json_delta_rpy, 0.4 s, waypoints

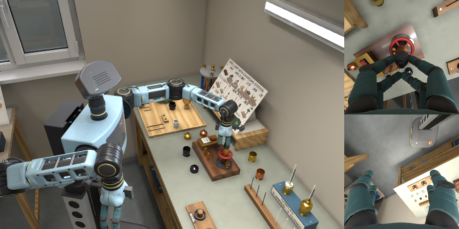R 271 -390 424, 0 0 -100, 0 100 0, 112, tips 19 -66 131, 19 66 131, -19 66 131, -19 -66 131. L 569 260 176, 0 1 -100, 5 -100 -1, 24, tips 19 20 131, 19 -20 131, -19 -6 126, -19 5 126. Base. Camera 531 -869 1175, -16 79 -59, 98 20 0

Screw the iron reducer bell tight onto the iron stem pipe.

{"right": {"position": {"x": -0.2, "y": 0.2, "z": 0.1}, "rotation": {"roll": -0.1, "pitch": 0.0, "yaw": 0.0}}, "left": {"position": {"x": 0.4, "y": 5.3, "z": 0.3}, "rotation": {"roll": -0.1, "pitch": -0.4, "yaw": -15.1}, "grip": 0.08, "thumb": {"thumb_x": 0.0, "thumb_y": -21.9, "thumb_z": -8.9}, "index": {"index_x": 0.0, "index_y": 33.9, "index_z": -17.0}, "middle": {"middle_x": 0.0, "middle_y": 15.7, "middle_z": -9.0}, "ring": {"ring_x": 0.0, "ring_y": -15.9, "ring_z": -8.9}}, "base": {"forward": 0.1, "left": 0.1, "turn_left": 0.0}}
